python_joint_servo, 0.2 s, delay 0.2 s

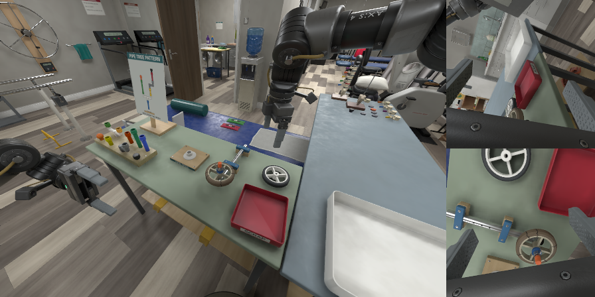R joints 132 17 -125 87 -72 41 65, 561 -195 265, 0 0 -100, -100 0 0, 110. L joints 61 66 -53 102 -77 71 125, 374 292 204, -43 -89 -14, -10 20 -97, 110. Torso joints 664. Base. Head -3 39. Camera 135 -4 552, 78 -4 -63, -5 -100 0
right.servo_j([2.308, 0.288, -2.182, 1.519, -1.249, 0.716, 1.133])
right.gripper.move(0.110)
left.servo_j([1.063, 1.159, -0.929, 1.787, -1.351, 1.242, 2.177])
left.gripper.move(0.110)
torso.move(0.664)
base.move(0.000, 0.000, 0.000)
head.move(-0.053, 0.682)

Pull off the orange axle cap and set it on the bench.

right.servo_j([2.310, 0.289, -2.181, 1.521, -1.250, 0.717, 1.134])
left.servo_j([1.382, 0.804, -1.254, 1.648, -1.320, 1.082, 1.941])
